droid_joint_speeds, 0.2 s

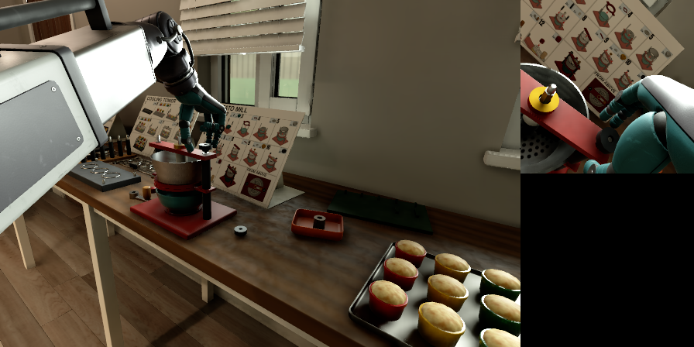R joints -25 111 125 -17 -78 27, 675 248 202, 1 1 -100, 100 -6 1, 49, tips 15 15 122, 24 79 123, 6 79 123, -8 31 77, -18 32 68. Torso joints 545. Base. Camera 229 -182 331, 81 49 -30, 53 -85 4

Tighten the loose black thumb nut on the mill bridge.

[-0.04, 0.02, -0.031, -0.02, -0.03, 0.03, 0.47, 0.000, 0.000, 0.000, 0.000, 0.000, 0.000, 0.000, 0.000, 0.000, 0.000, 0.000, 0.000, -0.001, 0.002, 0.009, 0.000, 0.000, 0.000, 0.00]
